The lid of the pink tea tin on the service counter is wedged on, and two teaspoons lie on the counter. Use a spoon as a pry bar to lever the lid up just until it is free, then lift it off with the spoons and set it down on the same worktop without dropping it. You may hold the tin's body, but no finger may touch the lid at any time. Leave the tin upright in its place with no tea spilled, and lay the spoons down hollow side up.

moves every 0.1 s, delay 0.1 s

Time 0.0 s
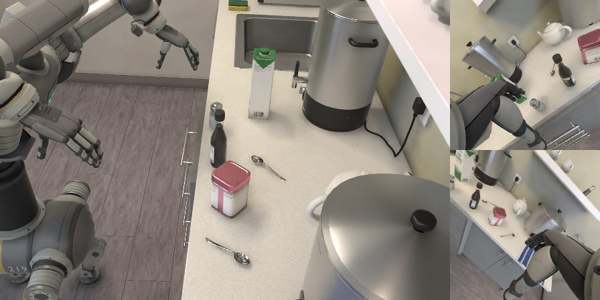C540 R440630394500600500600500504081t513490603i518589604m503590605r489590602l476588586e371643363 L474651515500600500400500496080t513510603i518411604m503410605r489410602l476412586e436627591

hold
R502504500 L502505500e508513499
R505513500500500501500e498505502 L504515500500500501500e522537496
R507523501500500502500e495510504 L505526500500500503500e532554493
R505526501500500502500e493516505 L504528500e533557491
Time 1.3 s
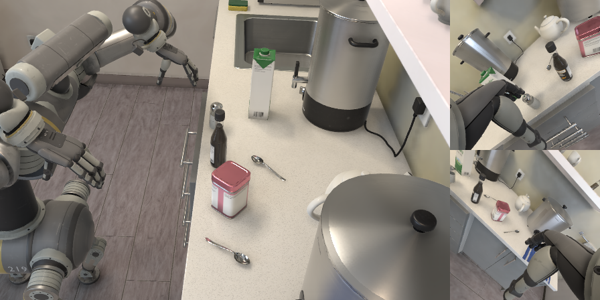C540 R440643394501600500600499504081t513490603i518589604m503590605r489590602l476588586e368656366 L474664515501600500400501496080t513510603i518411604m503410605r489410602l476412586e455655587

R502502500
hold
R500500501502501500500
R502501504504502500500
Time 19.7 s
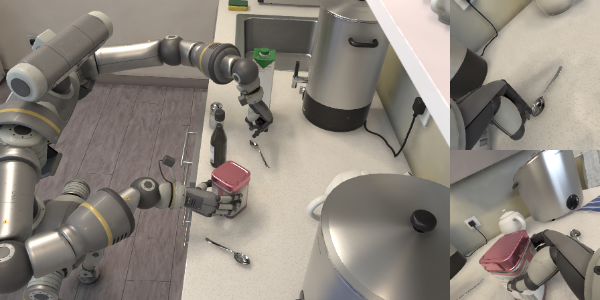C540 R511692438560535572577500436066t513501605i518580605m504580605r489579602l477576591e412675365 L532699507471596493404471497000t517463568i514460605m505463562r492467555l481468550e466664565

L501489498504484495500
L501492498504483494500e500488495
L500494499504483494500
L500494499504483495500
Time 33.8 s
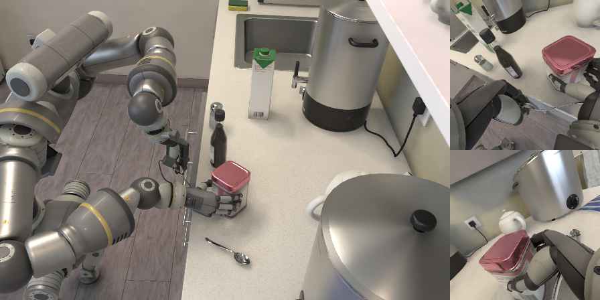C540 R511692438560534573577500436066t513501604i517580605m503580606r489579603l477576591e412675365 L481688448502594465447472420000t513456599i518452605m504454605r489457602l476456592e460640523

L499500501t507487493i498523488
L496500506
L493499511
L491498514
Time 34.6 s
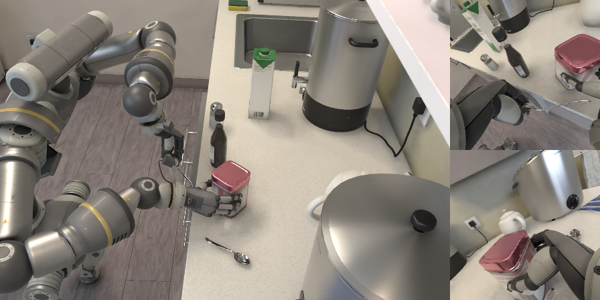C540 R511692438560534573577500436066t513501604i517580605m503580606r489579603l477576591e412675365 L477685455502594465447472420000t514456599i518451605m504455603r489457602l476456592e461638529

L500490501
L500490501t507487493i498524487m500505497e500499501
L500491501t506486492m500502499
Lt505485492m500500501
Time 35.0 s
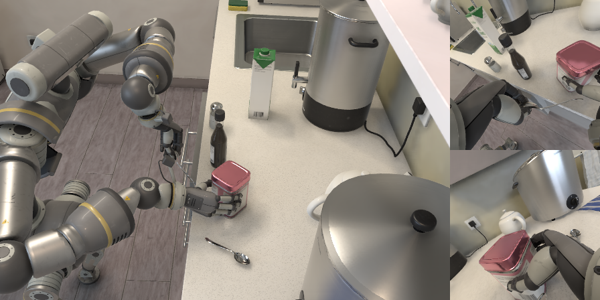C540 R511692438560534573577500436066t513501604i518580605m503580606r489579603l477576591e412675365 L476681455502594465447472420000t516457600i518451606m504459601r489457602l476456592e460637530

L500498500
hold
Lt504486492i498525486m500501499
L499499500
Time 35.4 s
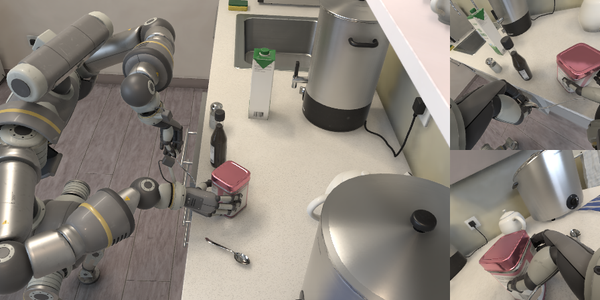C540 R511692438560534573577500436066t513501604i518580605m503580606r489579603l477576591e412675365 L476680455502594466447472420000t517457600i519451606m504458602r489457602l476456592e460637530

L499492501e501502501
L500482502500501500500e500500502
L502472504500502500500i499526486m500499500e499497503
L507466504499504501500e499497502
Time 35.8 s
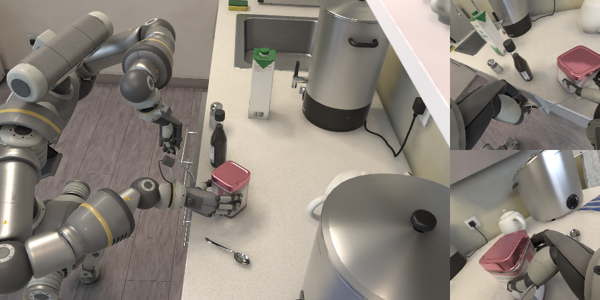C540 R511692438560534573577500436066t513501604i518580605m503580606r489579603l477576591e412675365 L476676456502594465446472421000t516456600i517451606m504459602r489457602l476456592e460637530

L524471503499507501500e500499501
L542478501500510502500e501504497
L551486499500511502500
L554491498499511502500
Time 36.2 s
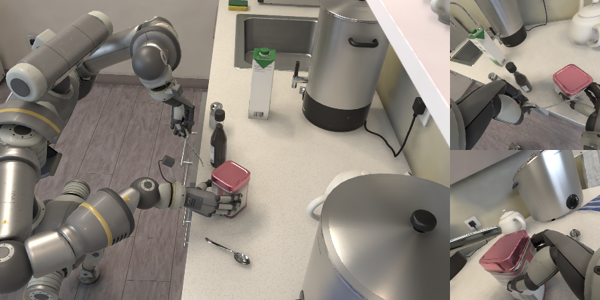C540 R511692438560534573577500436066t513501604i517580605m503580606r489579603l477576591e412675365 L488663457495594465438470428000t516456600i518451606m504457602r489457602l476456592e460637529

L554495502499512501500
L554499507499513501500
L553504514499513502500e498501489
L551508520499513502500e498500490
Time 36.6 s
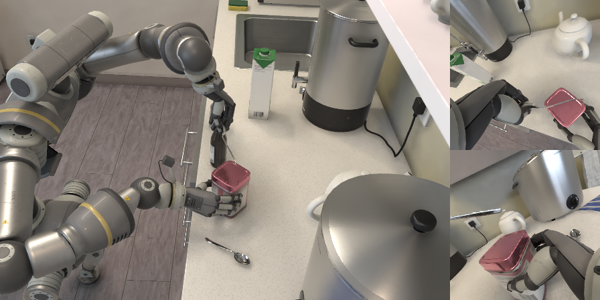C540 R511692438560534573577500436066t513501604i518580605m503580606r489579603l477576591e412675365 L511662459485593466427466440000t516456600i518451606m504457602r489457602l476456592e460639523

L547510525499512501500t503487493i498527485m500500501e499505492
L544515529499512501500
L536522532499510501500
L527529534500508500500
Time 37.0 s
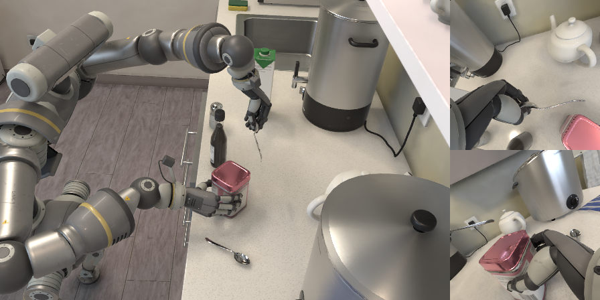C540 R511692438560534573577500436066t513501604i518580605m503580606r489579603l477576591e412675365 L530667470477592468419463455000t516456600i518451606m503457603r489457602l476456592e461643520

L520534537500506500500
L514537537500505500500
L509539532499504501500
L507539526500503501500
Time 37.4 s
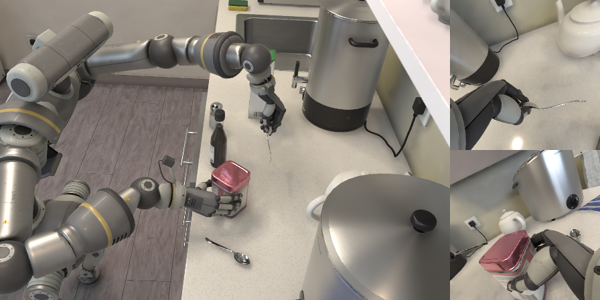C540 R511692438560534573577500436066t513501604i518580605m503580606r489579603l477576591e412675365 L538682485474592470415463462000t516456600i518451606m503457603r489457602l476456592e467652537

L504535516500502500500
L502529509
L500523505
L500518503
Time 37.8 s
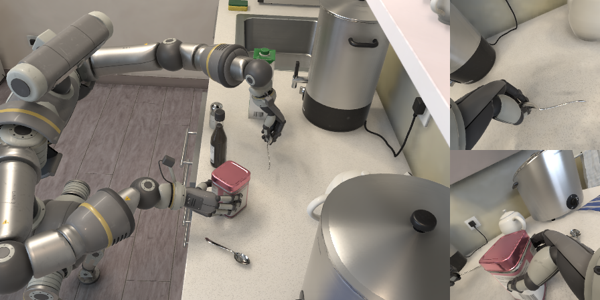C540 R511692438560534573577500436066t513501604i518580605m503580606r489579603l477576591e412675365 L539695491472591470414463464000t516456600i518451606m503457603r489457602l476456592e468658544

L500514501
L500512501
L500508501
Lm500499501
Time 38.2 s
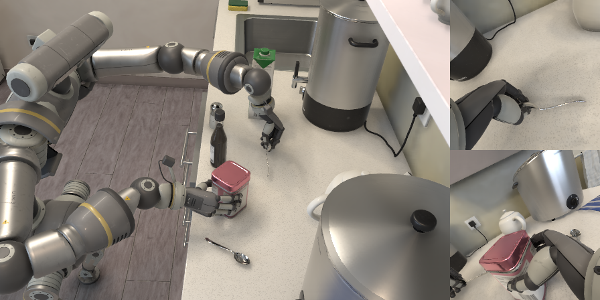C540 R511692438560534573577500436066t513501604i518580605m503580606r489579603l477576591e412675365 L539702492472591470415462464000t516456600i518451606m503457603r489457602l476456592e469663546

hold
Ri500475499r500494500
Lt503488494i498525486m500505497
L500502499504503499500
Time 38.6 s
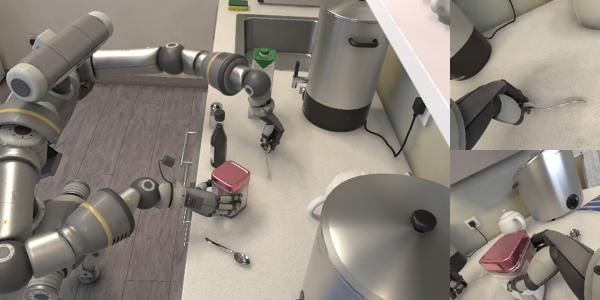C540 R511692438560534573577500436066t513501604i518580605m503580606r489579602l477576591e412675365 L539702493472591470415463464000t515456600i518451606m503456604r489457602l476456592e469663546

L500504499508505498500
L500504498509506497500t504487493m501501500
L499505498509507497500
L499506499509507497500
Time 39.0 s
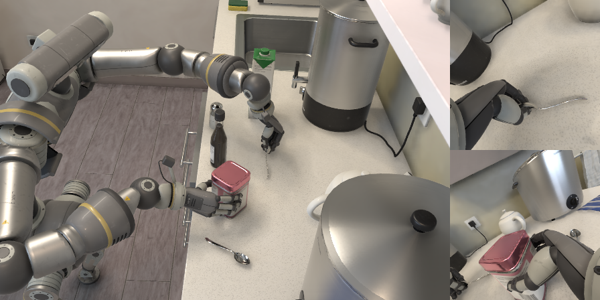C540 R511692438560534573577500436066t513501604i518579605m503580606r489579602l477576591e412675365 L539704492474595482411469467000t515457600i518451605m504458603r489457602l476456592e469662543

L500505499509506497500t503490495i499520491
L500503499t500497499i500507498m500501499
L499502499502501499500t499500500i500499500
L500501500t500501500m500501499r500499500l500499500
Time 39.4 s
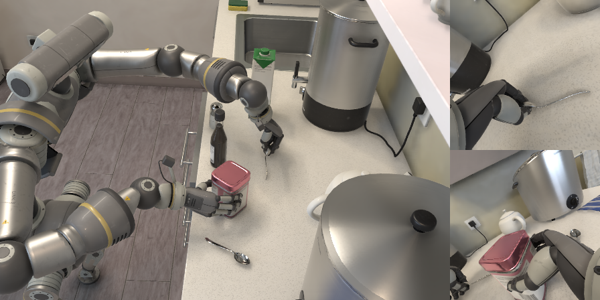C540 R511692438560534573577500436066t513501604i518579605m503580606r489579602l477576591e412675365 L539705492476597492408475470000t516457600i517450606m504456605r489457602l476456592e468662542

Lt500501500i500500499m500500499r500498500l500498500
Li500500499r500498500l500498500
Lt500502500i500498500m500498500r500497500l500497500
hold
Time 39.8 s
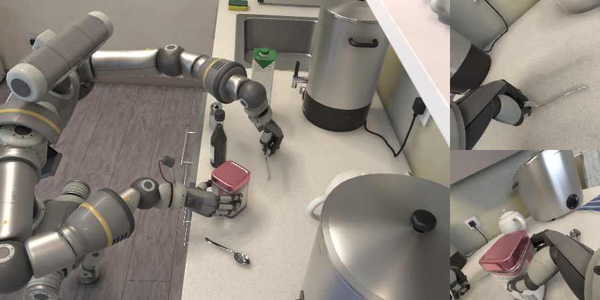C540 R511692438560534573577500436066t513501604i518579605m503580606r489579602l477576591e412675365 L539706492477597493408476470000t515459601i518449605m504456604r489456602l476454592e469662542

hold
hold
L500500500500501500500
L501500499501503498500e499496503
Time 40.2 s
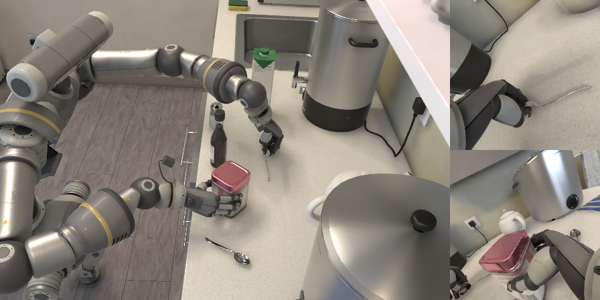C540 R511692438560534573577500436066t513501604i518579605m503580606r489579602l477576591e412675365 L539706492477597493408476470000t515461601i518448605m504454604r489454602l476452592e469662542

L501499498501505496500
L501498498501507494500
L502498498501507494500
L501499499501504497500
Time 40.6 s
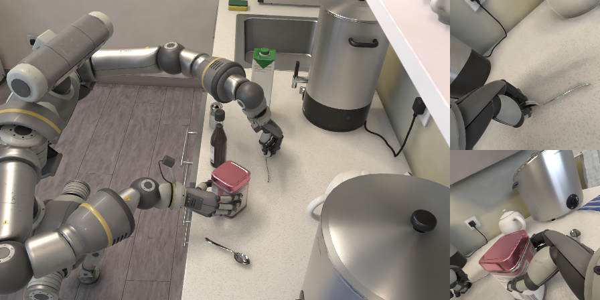C540 R511692438560534573577500436066t513501604i518579605m503580606r489579602l477576591e412675365 L540705492483598496404482478000t515461601i518447606m504454604r489454602l476452592e468661545

L500500499
Li500501500
hold
Lt500501500i500499500m500499500r500499500l500499500
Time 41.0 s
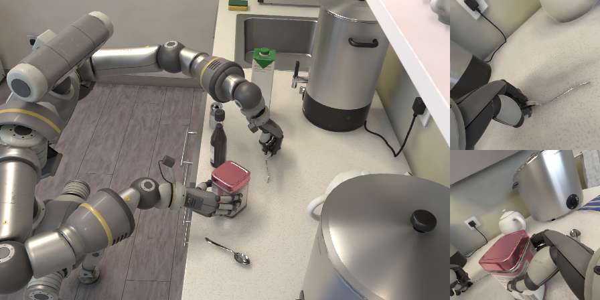C540 R511692438560534573577500436066t513501604i518579605m503580606r489579602l477576591e412675365 L540705492484599497403484480000t515461601i518447606m504454604r489454602l476452592e468661545

Lt499508502i500496500m500493501r500493500l500494500
Lt498513503i500495500m500491501r500492500l500492500
Lt498513503m500492501r500492500l500493500
Lt499509502i500499500r500495500l501495500
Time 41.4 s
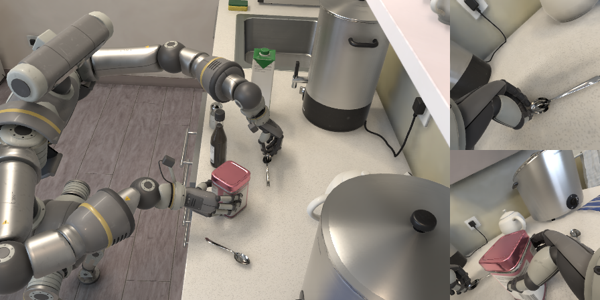C540 R511692438560534573577500436066t513501604i518579605m503580606r489579602l477576591e412675365 L540705492484599497403484480012t514470603i518443606m504447605r489447602l476445592e468661545

Lt499506501
hold
Lt500502500l500499500
hold
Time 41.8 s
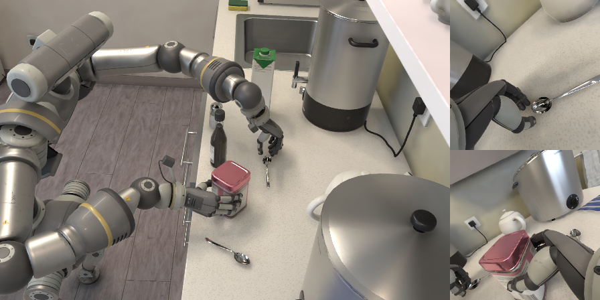C540 R511692438560534573577500436066t513501604i518579605m503580606r489579602l477576591e412675365 L540705492484599497403483480021t512477604i518443606m504444605r489443602l477442592e468661545

Rt503541492i499475499m500487499r501493500 L501500498500502499500
L502501497500503499500
L502501496500503499500
L502501495500503499500
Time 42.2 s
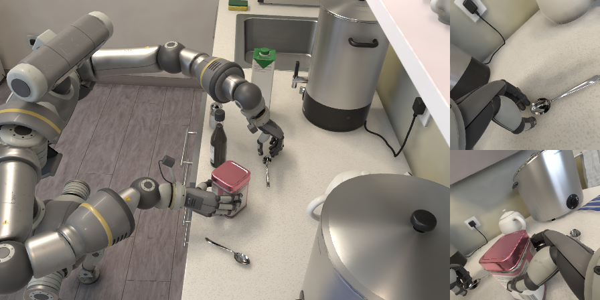C540 R511692438560534573577500436066t513501604i518579605m503580605r490578602l477576591e412675365 L541705491485599498403485483021t513478604i518443606m504444605r489443602l477441592e468661545

L502500495500503499500
L501500496500503499500
L501500498
L500501499
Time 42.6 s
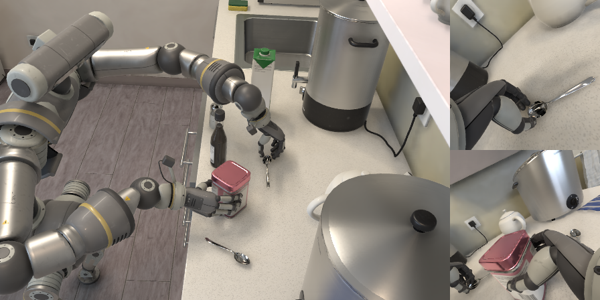C540 R511692438560534573577500436066t513501604i518579605m503580605r490578602l477576591e412675365 L541705489486599498402486487021t513478604i518443606m504444605r489443602l477441592e468661544

hold
L500500500
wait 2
L499500499501502499500t500502500i500499500m499498500r500498500l500498500
L497500498501503498500t500505500i500496500m499494500r500495500l500495500
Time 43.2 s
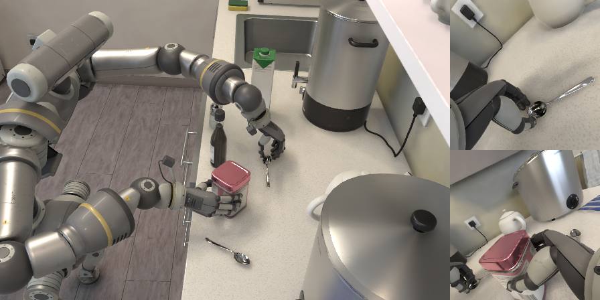C540 R511692438560534573577500436066t513501605i518579605m503580605r490578602l477576591e412675365 L541705489486599498402486487021t513478604i518443606m504444605r489443602l477441592e469662544

L497501497500505498500m500495500
L499501496500506497500
L500502494500508496500
L499502494500508496500i500499500
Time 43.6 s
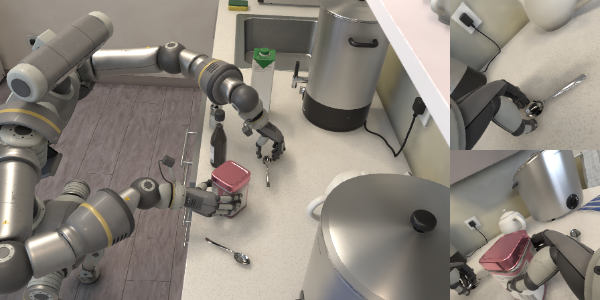C540 R511692438560534573577500436066t513501605i518579605m503580605r490578602l477576591e412675365 L541706487490600500401490495030t513482604i518439606m504439605r489438602l477437592e469662546

L499502494500508496500
L499502495500507496500
L499502497
hold
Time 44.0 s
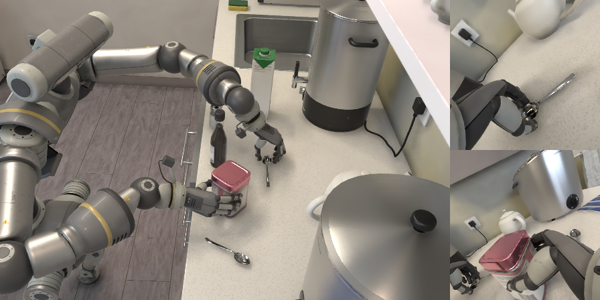C540 R511692438560534573577500436066t513501605i518579605m503580605r490578602l477576591e412675365 L541706485496600501400496505031t513483604i518439606m504439605r489438602l477437592e468662548

L500501499i500499499
Lt500499500i500502500m500502500r500502500l500501500
Lt500495500i500505500m500505500r500505500l500505500
Li500504500r500505500
